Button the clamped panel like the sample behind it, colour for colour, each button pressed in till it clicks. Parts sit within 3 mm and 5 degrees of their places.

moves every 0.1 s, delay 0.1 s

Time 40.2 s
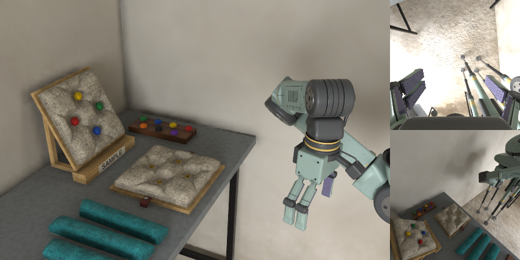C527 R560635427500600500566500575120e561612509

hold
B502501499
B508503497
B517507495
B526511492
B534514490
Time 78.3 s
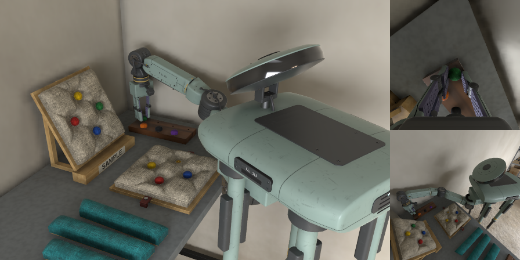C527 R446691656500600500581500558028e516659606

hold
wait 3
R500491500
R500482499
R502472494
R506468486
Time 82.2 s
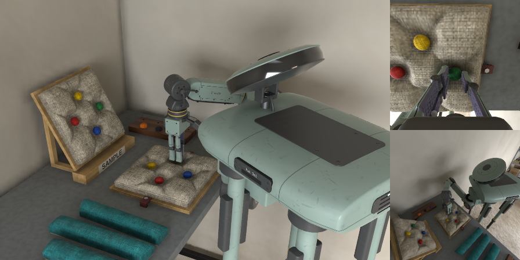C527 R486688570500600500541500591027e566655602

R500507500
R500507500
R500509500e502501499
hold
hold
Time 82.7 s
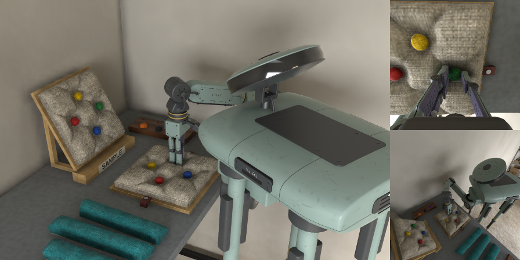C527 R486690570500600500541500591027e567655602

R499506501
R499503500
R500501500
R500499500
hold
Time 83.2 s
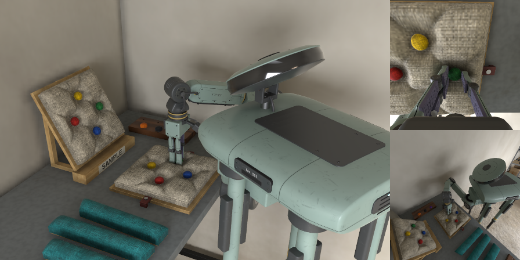C527 R486690570500600500541500591027e567655602

hold
R499499500500500500510
R499499500500500500506
hold
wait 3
R501498500
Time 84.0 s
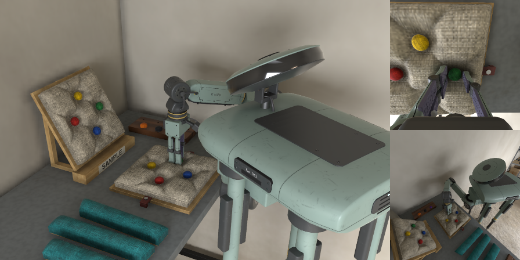C527 R486689570500600500541500591034e566655602

R501496500
R500493500500500500540
R500490499500500500540
R500488496500500500540
R500486494500500500540
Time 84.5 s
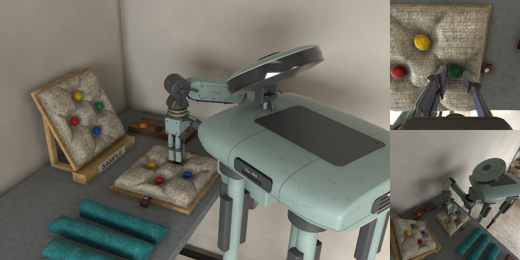C527 R486686570500600500541500591039e566654601

R500484493500500500540
R501484491500500500540e498487494
R501485489500500500540
R501487488500500500540
R501489489500500500539
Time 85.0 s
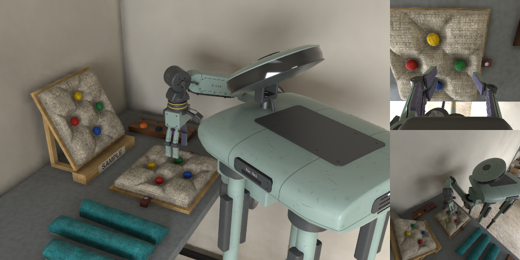C527 R486677565500600500541500591086e564647599

R501491491
R501493492
R501495494
R500498496
hold
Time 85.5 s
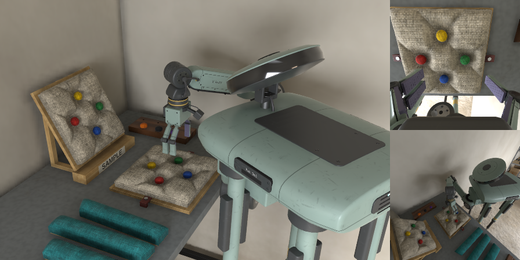C527 R487673561500600500541500591120e563645597

hold
R500500500
hold
hold
hold
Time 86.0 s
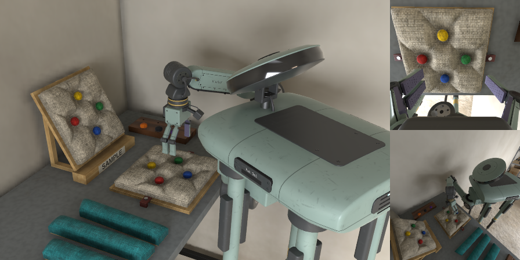C527 R487673561500600500541500591120e563645597

hold
hold
hold
hold
hold
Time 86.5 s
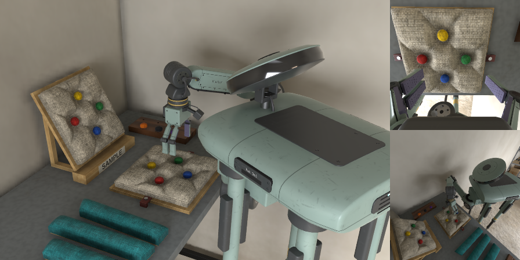C527 R487673561500600500541500591120e563645597

done
